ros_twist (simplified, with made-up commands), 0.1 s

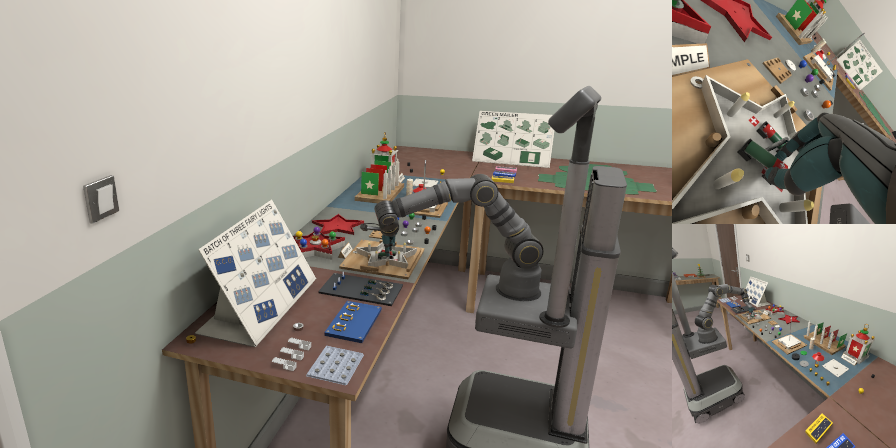R 502 78 820, 0 0 -100, 2 -100 0, 4, tips 13 28 104, 13 50 105, 5 38 52. Base. Camera 28 1827 1640, 33 -87 -37, -93 -36 -1

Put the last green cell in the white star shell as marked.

twist: {linear: {x: 0.004, y: -0.004, z: -0.035}, angular: {x: 0.00, y: 0.00, z: 0.00}}
gripper: {position: 0.000}
thumb: {thumb_x: 0.000, thumb_y: -0.012, thumb_z: 0.003}
index: {index_x: -0.004, index_y: 0.020, index_z: 0.004}
middle: {middle_x: 0.000, middle_y: 0.000, middle_z: 0.000}
cmd_vel: {linear: {x: 0.000, y: 0.000}, angular: {z: 0.00}}
